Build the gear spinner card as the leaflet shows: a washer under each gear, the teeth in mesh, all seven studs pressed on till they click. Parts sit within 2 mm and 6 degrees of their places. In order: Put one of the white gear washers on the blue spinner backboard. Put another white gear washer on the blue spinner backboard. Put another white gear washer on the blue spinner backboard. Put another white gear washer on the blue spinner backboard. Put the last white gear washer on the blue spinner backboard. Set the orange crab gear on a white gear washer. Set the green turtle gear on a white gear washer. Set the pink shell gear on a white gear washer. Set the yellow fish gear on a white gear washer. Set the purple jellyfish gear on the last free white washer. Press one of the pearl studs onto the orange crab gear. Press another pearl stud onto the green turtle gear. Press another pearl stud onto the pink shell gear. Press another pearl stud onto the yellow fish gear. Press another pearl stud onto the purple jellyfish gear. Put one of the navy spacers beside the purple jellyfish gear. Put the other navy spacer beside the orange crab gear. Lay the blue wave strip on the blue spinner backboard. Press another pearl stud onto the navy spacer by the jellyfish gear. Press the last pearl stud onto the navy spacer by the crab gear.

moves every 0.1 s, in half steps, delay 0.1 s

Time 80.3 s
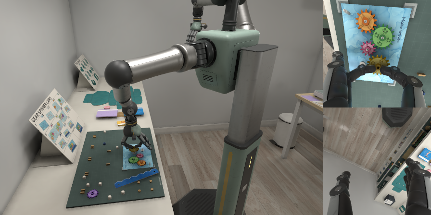C525 R570564684501600499427500431126t500425645i523574647m500574647r477574647e623490631 L468674492506600501401506484008t500515629i523414642m500490631r477417643e467555433

hold
hold
L503500500500498500500
L503504500500496500500
L503506500
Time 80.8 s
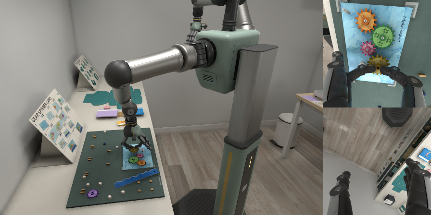C525 R570564683501600499427500431126t500425645i523574647m500574647r477574647e623490631 L468674492506600501402506483008t500515629i523414642m500490631r477417643e467555434

L503508500
L501510499
L501510499
L501510499
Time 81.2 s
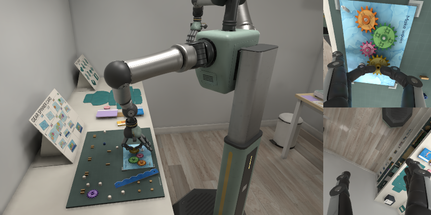C525 R570564684501600499427500431126t500425645i523574647m500574647r477574647e623490631 L468677492506600501402506483008t500515629i523414642m500490631r477417643e466556435

L501510499
L503510500
L503508500
hold
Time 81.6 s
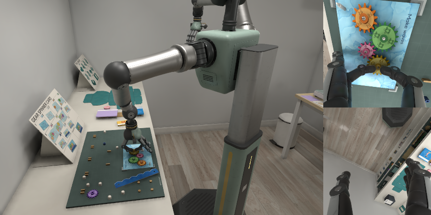C525 R570564683501600499427500431126t500425645i523574647m500574647r477574647e623490630 L468679492506600501402506483008t500515629i523414642m500490631r477417643e465557436

hold
hold
Lt500498499i500497498m500504498
Lt500499500i500499500m500501500
Lt500501500m500499500
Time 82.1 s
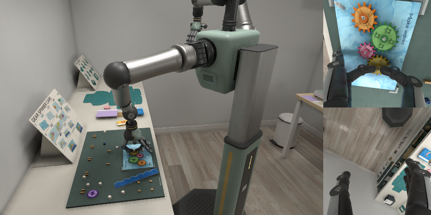C525 R570564683501600499427500431126t500425645i523574647m500574647r477574647e623490630 L468679492506600501402506483008t500516629i523414642m500490631r477417643e465557436

hold
Lt500502500m500498500
Lt500504500i500493496m500494500r500492495
Lt500507500i500490493m500492500r500487492
Lt500507500i500492494m500491500r500487491
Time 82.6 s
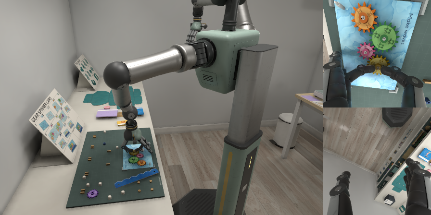C525 R570564684501600499427500431126t500425645i523574647m500574647r477574647e623490631 L468679492506600501402506483014t500518629i523410639m500486631r477414641e465557436

Lt500504500i500495496r500489491
Li500496497r500492493
Li500495496
hold
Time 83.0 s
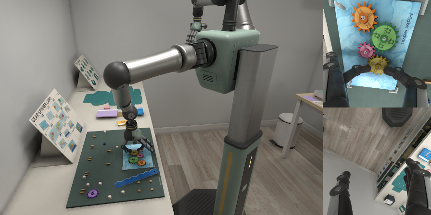C525 R570564684501600499427500431126t500425645i523574647m500574647r477574647e623490631 L468679492506600501402506483026t500523629i523405636m500479631r477401632e465557436

Li500496496r500498499
Li500496496
L501494499
L500482497500498500500i500493494
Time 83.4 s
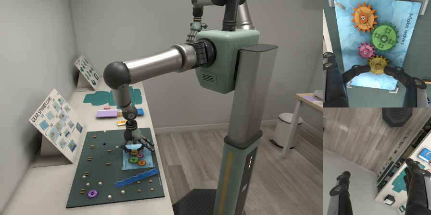C525 R570564684501600499427500431126t500425645i523574647m500574647r477574647e623490631 L468679492506600501402506483027t500523629i523403634m500479631r477397629e465557436

L494472486500496500500
L484472462500494500500i500496496
L471478435500492500500
L458488417500490500500
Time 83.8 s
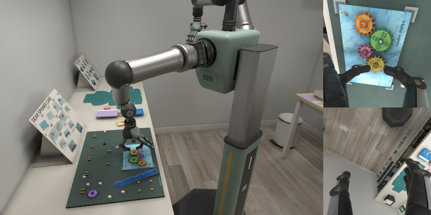C525 R570564684501600499427500431126t500425645i523574647m500574647r477574647e623490630 L467675489506600501402506480027t500523629i523397629m500479631r477397629e469555431

L452496406500488500500
L452500406500488500500e545488457
L452498403499488501500e544490464
L452498403499488501500e534492474
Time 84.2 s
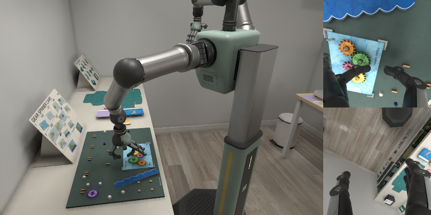C525 R570564683501600499427500431126t500425645i523574647m500574647r477574647e622490630 L455674467506600502405507471027t500523629i523398629m500479631r477397629e481550418

L451498401500486500500e525492483
L452500403500486500500
L454498404499488501500
L452498406499488501500
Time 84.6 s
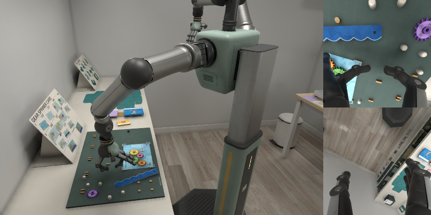C525 R570564683501600499427500431126t500425645i523574647m500574647r477574647e623490631 L444674446506600502408507461027t500523629i523398629m500479631r477397629e485548415

L454500410500488500500
L461504417500490500500
L467508431500492503500
L477512452499494501500
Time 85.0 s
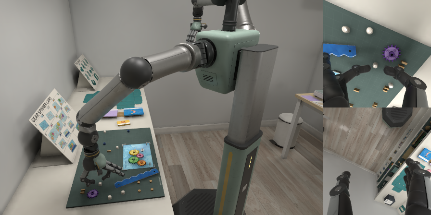C525 R569564683501600499427500431126t500425645i523574647m500574647r477574647e623490631 L435674427506600503411507454027t500523629i523398629m500479631r477397629e483549417

L488512475499496501500
L496504490
hold
hold
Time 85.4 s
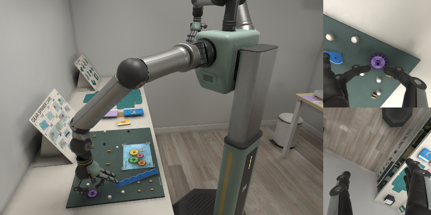C525 R569564683501600499427500431126t500425645i523574647m500574647r477574647e623490631 L432677422505600503413506452027t500523629i523398629m500479631r477397629e481550418

hold
L503498500
hold
L504500501
hold
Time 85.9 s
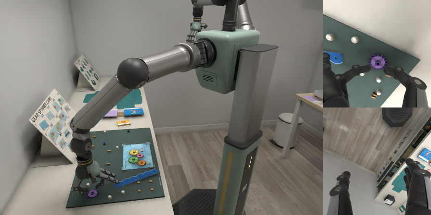C525 R569564683501600499427500431126t500425645i523574647m500574647r477574647e623490631 L432677422505600503413506452027t500523629i523398629m500479631r477397629e481550418

hold
hold
L501508501t500497500m500503500
L500518500t500495500m500506500
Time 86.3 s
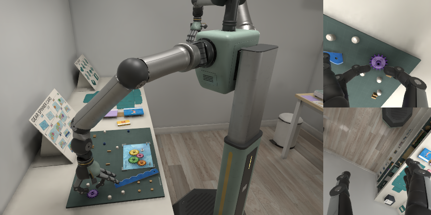C525 R570564683501600499427500431126t500425645i523574647m500574647r477574647e623490631 L432678422505600503413506452026t500523629i523398629m500479631r477397629e481550419

L500520500t500495500
L501516499t500496500m500506500
L503508500t500497500m500506500
Lt500497500m500506500
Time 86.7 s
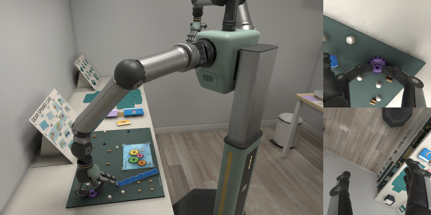C525 R569564683501600499427500431126t500425645i523574647m500574647r477574647e623490631 L432682422505600503413506452014t500518629i523398629m500486631r477397629e478551421

Lt500496500m500506500
Lt500496499m500506499
Lt500499499i500500501m500503498
Lt500498497i500503503m500505496r500503503
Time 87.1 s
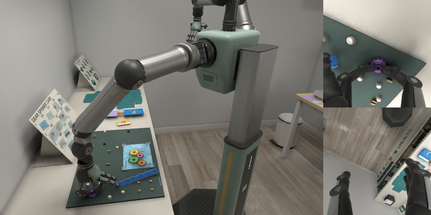C525 R570564683501600499427500431126t500425645i523574647m500574647r477574647e623490631 L432681422505600503413506452009t500516630i523398629m500490632r477397629e478551421

L501496501i500506505r500506505
L501484501500502500500t500496498i500506505m500506497r500508506
L506470506500506500500i500506505r500506505
L517460522500514500500i500506505r500506505
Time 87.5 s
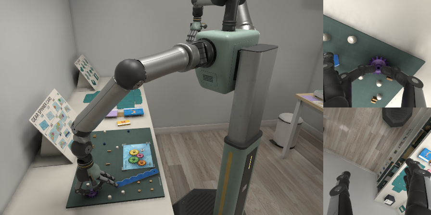C525 R569564683501600499427500431126t500425645i523574647m500574647r477574647e623490631 L432678423505600503412506454009t500516629i523404634m500490631r477405635e480550419

L530456544500522500500i500507505r500507505
L544466566500528500500r500503502e528490477
L554484582500532500500
L556496591500536500500i500503502r500501501
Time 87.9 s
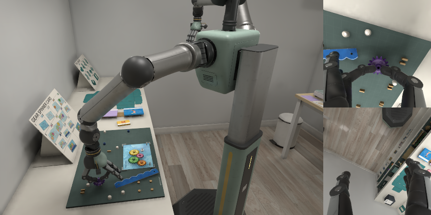C525 R570564683501600499427500431126t500425645i523574647m500574647r477574647e623490631 L440672436505600502404506472008t500516629i523411639m500490631r477409639e486547414

L557498590500536500500i500504502r500503502
L559498591501534499500r500502501
L560498593501534499500r500499499
L559498591500534500500i500503501r500501500e475512517
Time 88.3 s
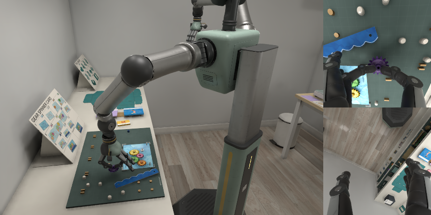C525 R569564683501600499427500431126t500425645i523574647m500574647r477574647e623490631 L453672456506600500400506499008t500516629i523415641m500490631r477411640e483547416

L559498591500536500500e469518526
L557498590501536499500i500502501r500504502e462518533
L559500591501534499500i500501501r500504502e457522544
L559498591500534500500r500504502
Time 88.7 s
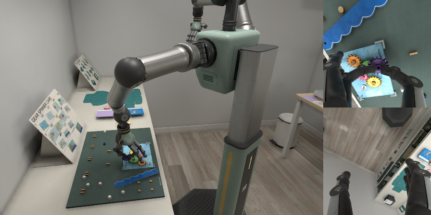C525 R570564683501600499427500431126t500425645i523574647m500574647r477574647e623490631 L463672473506600499403506522008t500516629i523417642m500490631r477414641e478550421

L557498590500534500500
L554500582500532500500
L546502570500528500500
L536506552500520500500
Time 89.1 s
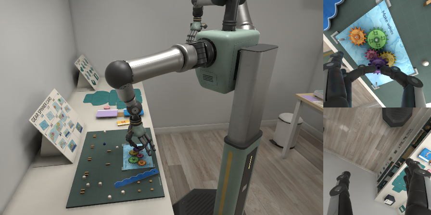C525 R570564684501600499427500431126t500425645i523574647m500574647r477574647e623490631 L476672494505600497412506547008t500516629i523418643m500490631r477417642e465557436

L523508534501514499500
L513506515
L504502504500502500500
hold
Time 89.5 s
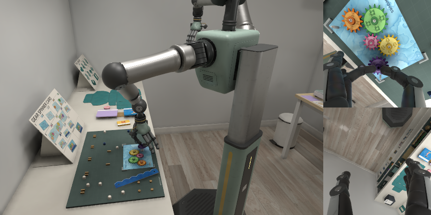C525 R570564684501600499427500431126t500425645i523574647m500574647r477574647e623490631 L479674498505600497415506553008t500516629i523418643m500490631r477417642e462559441

L501500499
hold
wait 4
L500498497
hold
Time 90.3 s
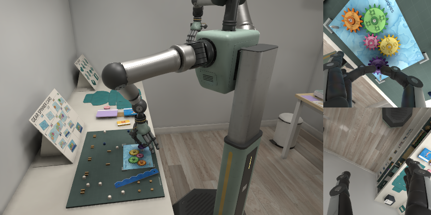C525 R570564684501600499427500431126t500425645i523574647m500574647r477574647e623490631 L479674498505600497415506553008t500516629i523418643m500490631r477417642e462559441

hold
hold
L503500500500504500500
L501502499500512500500
L503504497500518500500
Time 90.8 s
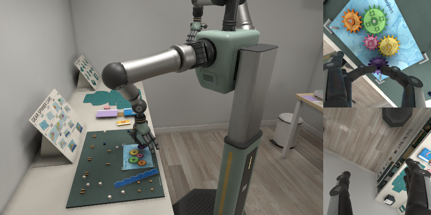C525 R570564684501600499427500431126t500425645i523574647m500574647r477574647e623490631 L479674498505600497416506554008t500516629i523418643m500490631r477417642e462559441

L503504497500520500500
L501504499501516501500
L501506499
L501510499500502500500
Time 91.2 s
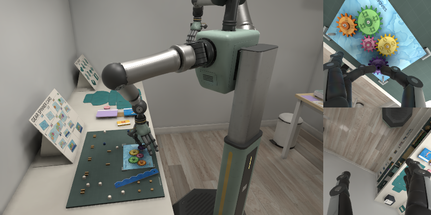C525 R570564684501600499427500431126t500425645i523574647m500574647r477574647e623490631 L479675498505600496424506565008t500516629i523418643m500490631r477417642e462560442

L501510499
L503510500
L503510500
L503510500
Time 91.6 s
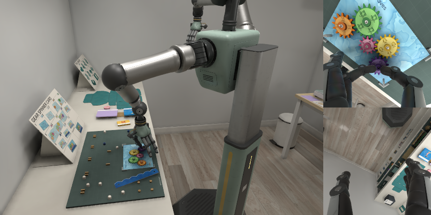C525 R570564684501600499427500431126t500425645i523574647m500574647r477574647e623490631 L479678498505600496424506565008t500516629i523418643m500491631r477417642e462561443

L501508499
hold
hold
hold
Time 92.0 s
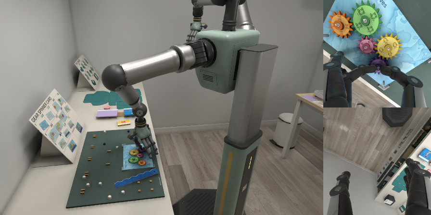C525 R570564684501600499427500431126t500425645i523574647m500574647r477574647e623490631 L479679498505600496424506565008t500516629i523418643m500491631r477417642e461561443

hold
hold
L501498499500514500500
L501498499500524500500e493494510
L503498500500518500500
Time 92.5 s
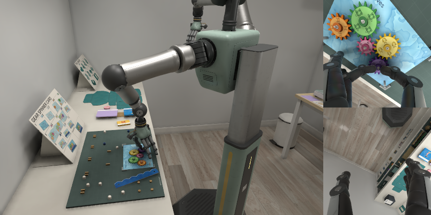C525 R570564684501600499427500431126t500425645i523574647m500574647r477574647e623490631 L479679498505600496430506572008t500516629i523418643m500491631r477417642e461561444

hold
L501500499
hold
Lt500497499m500504498
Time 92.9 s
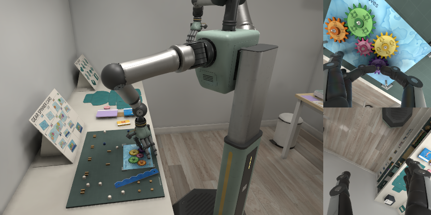C525 R570564684501600499427500431126t500425645i523574647m500574647r477574647e623490631 L479679498504600496433506574008t500516629i523418643m500491631r477417642e461561444

Lt500499499m500502499
Lt500501500m500499500
hold
Lt500502500m500498500
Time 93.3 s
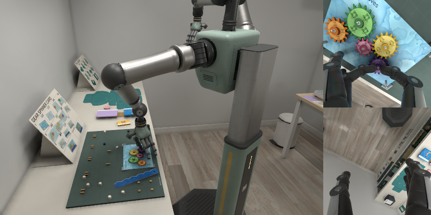C525 R570564684501600499427500431126t500425645i523574647m500574647r477574647e623490631 L479679498504600496433506574009t500516629i523418643m500490631r477417642e461561444

Lt500504500i500492495m500494500r500492495
Lt500506500i500487492m500491500r500488492
Lt500507500i500487491m500491500r500487492
Lt500504500i500488491r500490493
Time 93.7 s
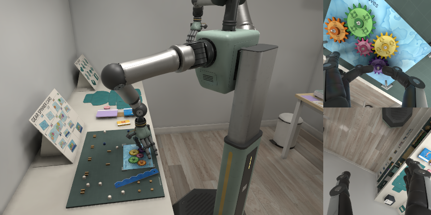C525 R570564684501600499427500431126t500425645i523574647m500574647r477574647e623490631 L479679498504600496433506574022t500521629i523407637m500482631r477406636e461561444

Lt500501500i500491493r500492494
hold
Lr500496497
Li500499499
hold
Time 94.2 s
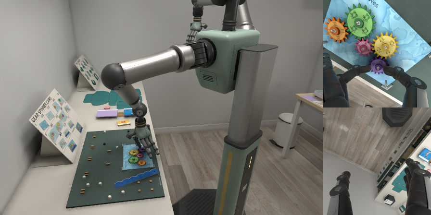C525 R570564684501600499427500431126t500425645i523574647m500574647r477574647e623490631 L479679498504600496433506574026t500523629i523398630m500479631r477397629e461561445

hold
L501488499
L497476500500502500500
L477472503500508500500
L453474507499514501500
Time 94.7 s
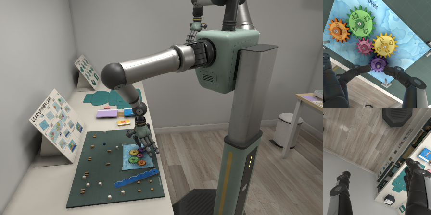C525 R570564684501600499427500431126t500425645i523574647m500574647r477574647e623490631 L478677498505600496433506574026t500523629i523398629m500479631r477398630e461560443

L429482512499518501500
L415494515500522500500
L410500515500522500500
L411500514499522501500
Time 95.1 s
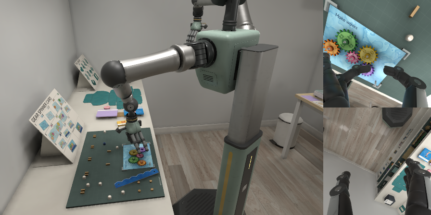C525 R570564684501600499427500431126t500425645i523574647m500574647r477574647e623490631 L462674501504600495445506583026t500523629i523398629m500479631r477398630e460558445

L420504513499520501500
L436510510500516500500
L456514507500512500500
L475516503499508501500
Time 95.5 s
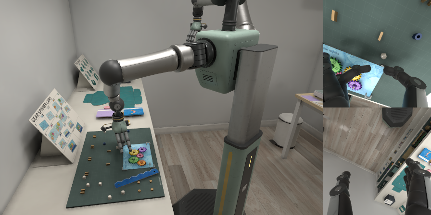C525 R570564684501600499427500431126t500425645i523574647m500574647r477574647e623490630 L445676503503600494457507590026t500523629i523398629m500479631r477398630e457559451

L492510500
L499502499
hold
hold
L503508500t500496500m500504500
